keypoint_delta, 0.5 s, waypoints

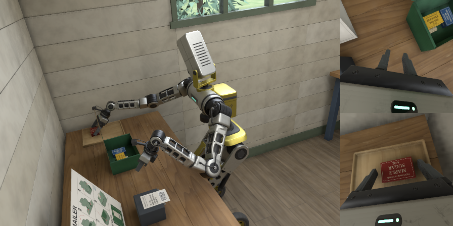R -620 860 1541, -66 70 -28, -38 0 92, 110. L -232 788 1005, -54 83 15, 27 0 96, 34. Base. Camera 892, -5 45 89, 99 10 0

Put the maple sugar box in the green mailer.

R498505499485500537515500463 L500500500 B500500500
